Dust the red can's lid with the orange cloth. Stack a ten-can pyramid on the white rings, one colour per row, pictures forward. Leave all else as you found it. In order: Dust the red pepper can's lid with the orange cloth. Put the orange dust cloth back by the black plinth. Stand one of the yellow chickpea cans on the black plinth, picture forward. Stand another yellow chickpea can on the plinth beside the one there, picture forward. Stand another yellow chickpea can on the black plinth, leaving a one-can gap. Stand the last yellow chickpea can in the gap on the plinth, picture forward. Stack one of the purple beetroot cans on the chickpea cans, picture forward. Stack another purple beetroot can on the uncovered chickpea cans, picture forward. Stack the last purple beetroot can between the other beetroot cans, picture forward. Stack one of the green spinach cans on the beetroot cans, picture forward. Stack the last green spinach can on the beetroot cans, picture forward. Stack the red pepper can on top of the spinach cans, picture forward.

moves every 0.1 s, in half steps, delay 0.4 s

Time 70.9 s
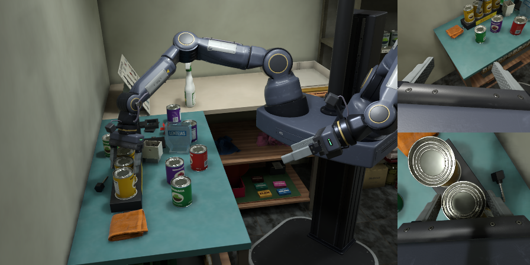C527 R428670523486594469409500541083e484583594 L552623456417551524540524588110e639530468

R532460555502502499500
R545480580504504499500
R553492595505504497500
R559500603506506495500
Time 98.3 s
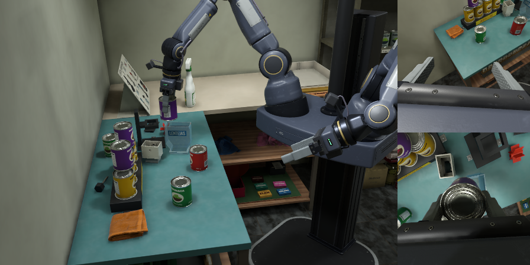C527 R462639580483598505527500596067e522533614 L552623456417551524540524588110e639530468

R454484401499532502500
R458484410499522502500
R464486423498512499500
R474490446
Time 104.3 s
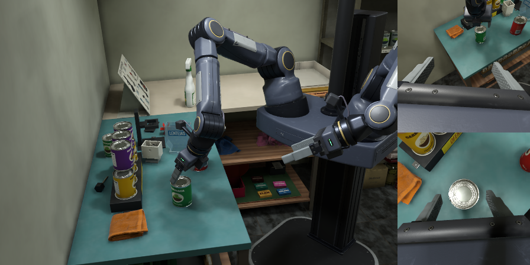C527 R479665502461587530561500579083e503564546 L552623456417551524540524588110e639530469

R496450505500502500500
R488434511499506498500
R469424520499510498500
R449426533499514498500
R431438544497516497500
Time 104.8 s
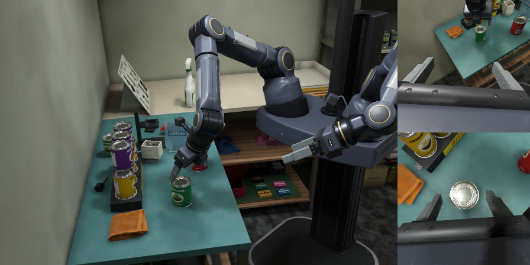C527 R479661503461587530561500579083e504563547 L552623456417551524540524588110e639530469

R421454550497518497500
R413460556497518497500
R413462554497518497500
R416464552496518499500
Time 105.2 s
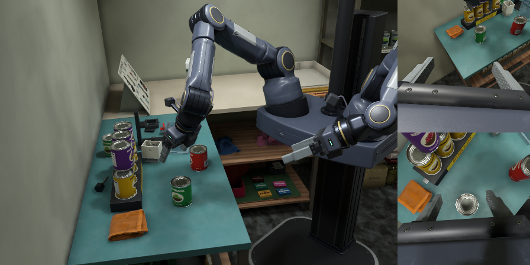C527 R471646507465588532567500574083e504555554 L552623456417551524540524588110e639530469

R416466552498516499500
R414468552498514499500
R416474552498514499500
R426488547498510499500
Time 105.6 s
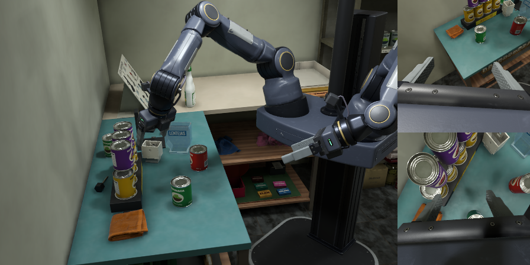C527 R453638518471590534576500565083e501554563 L552623456417551524540524588110e639530469

R441502539
R464514523500502500500
R482518511
R497512503
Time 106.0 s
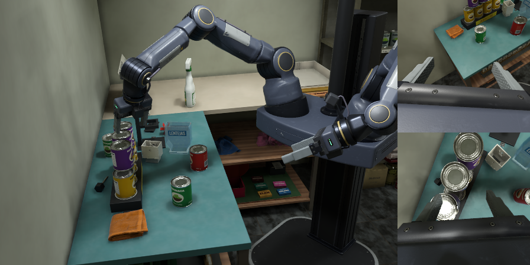C527 R435632529476591535582500557083e497557567 L552623456417551524540524588110e639530469

R499504502
hold
hold
hold
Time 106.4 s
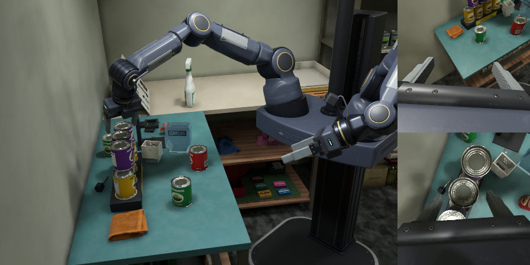C527 R428636533477591535583499555083e494563567 L552623456417551524540524588110e639530469

hold
R504498501
R504498499
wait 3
R498506508
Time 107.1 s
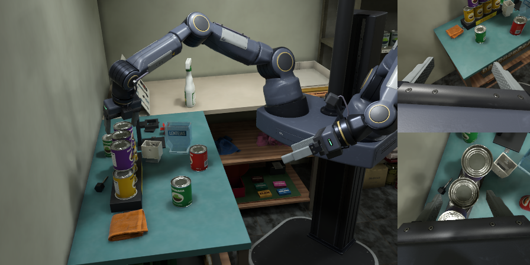C527 R428636533477591535583500555083e494563567 L552623456417551524540524588110e639530469

R496518513
R493536517
R491548516
R494554513
R498550508
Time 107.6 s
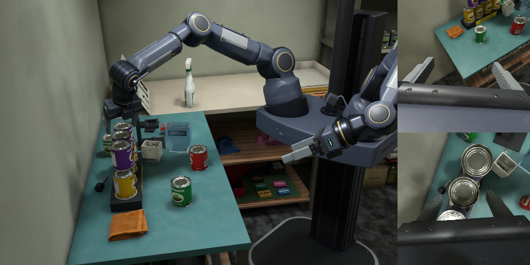C527 R428636533477591535583500555083e494563567 L552623456417551524540524588110e639530469

R501540502
R502526501
R504512501
hold
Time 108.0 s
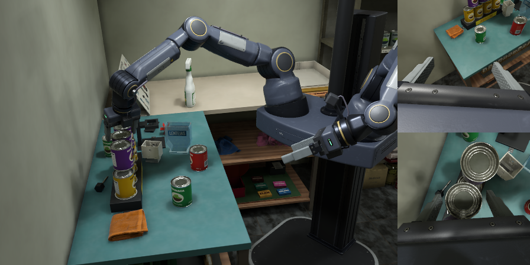C527 R426646536477591536583500555083e492567568 L552623456417551524540524588110e639530469

R502500501
R502498501500498500460
R502498501500498500460
R502498501500500500460
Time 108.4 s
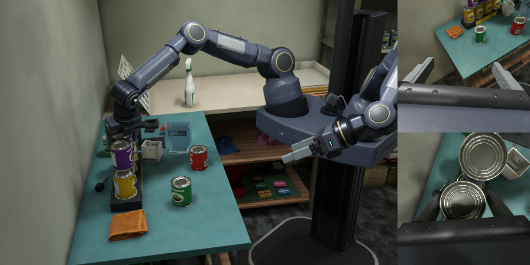C527 R426652536477591535583500555083e491570568 L552623456417551524540524588110e639530469

hold
hold
R501498502498500501460
R501498502498500501490
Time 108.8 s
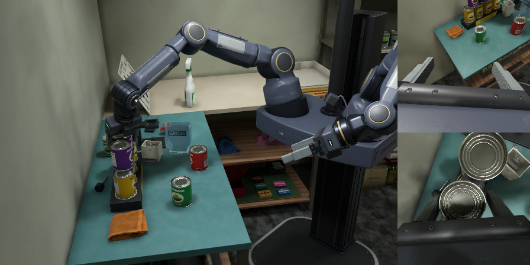C527 R426652536477591535583500556083e491570568 L552623456417551524540524588110e639530469

R501498502500500500490
R502498501500500500490
R502492501500504500500
R502488501500508500500
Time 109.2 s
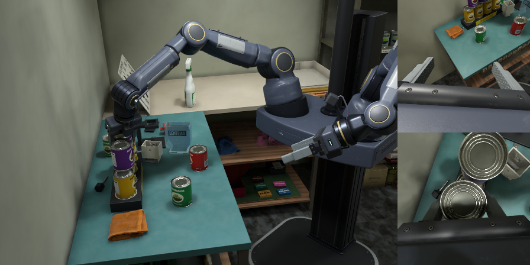C527 R426652536477591535583500556067e491570568 L552623456417551524540524588110e639530469

R502486501500518500500
R504490499499526502500
R506496500499532502500
R506498500502532501500
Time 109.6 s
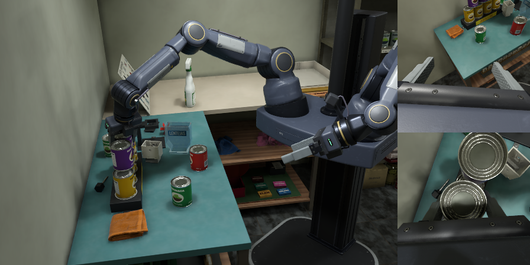C527 R426652536477591535584500555067e491570568 L552623456417551524540524588110e639530469

R504502499500522500500
R502506501500512500516
hold
R503500503
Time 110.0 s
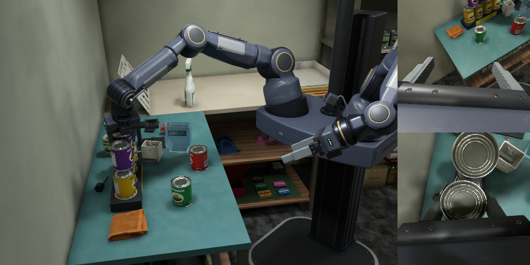C527 R426651536483591538592500540067e491572565 L552623456417551524540524588110e639530469

hold
R502500501
hold
hold
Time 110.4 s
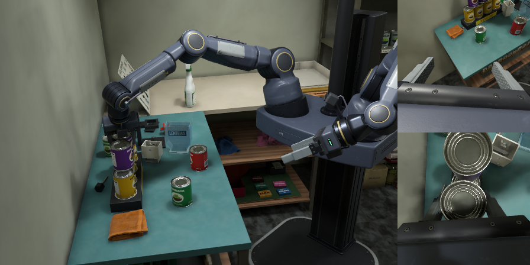C527 R427652536488591540596500529068e490576563 L552623456417551524540524588110e639530469

hold
R502484501
R502468501
R506444502
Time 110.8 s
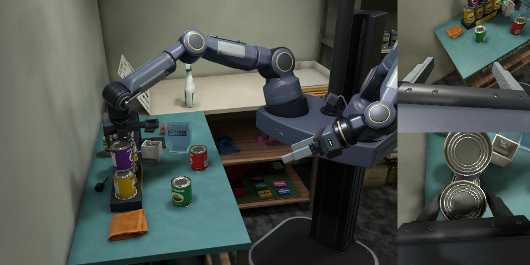C527 R427652536488591540596500529083e490576562 L552623456417551524540524588110e639530469

R513428504
R532426505500498500500
R554442508500494500500
R575464508502484501500
R587488503504478501500
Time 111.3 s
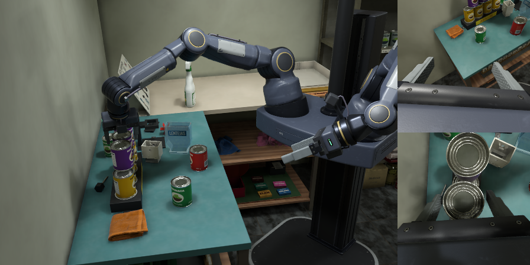C527 R427646536488591540596500529083e491573563 L552623456417551524540524588110e639530469

R592516484504472501500
R590536464504470501500
R583552445504466501500
R571556436504466501500
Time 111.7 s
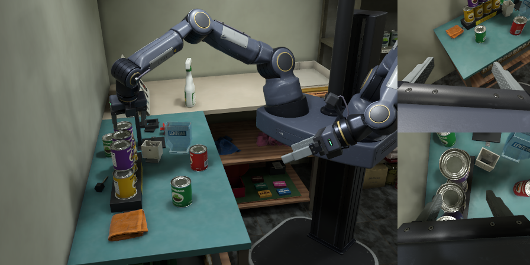C527 R437634537485590540594500535083e496559570 L552623456417551524540524588110e639530469

R567562430504466501500
R562560431501468502500
R563562429501468502500
R560560430501470502500e502538438
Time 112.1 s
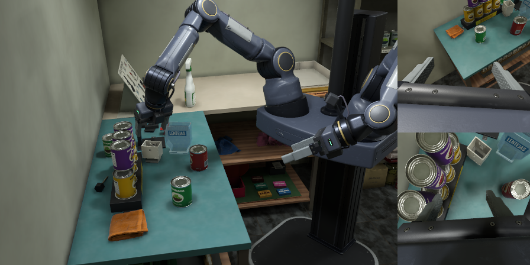C527 R455641530475589538584500554083e500552570 L552623456417551524540524588110e639530468

R554554437501478502500e502540442
R547546447499488502500
R536534463500496500500
R524520476
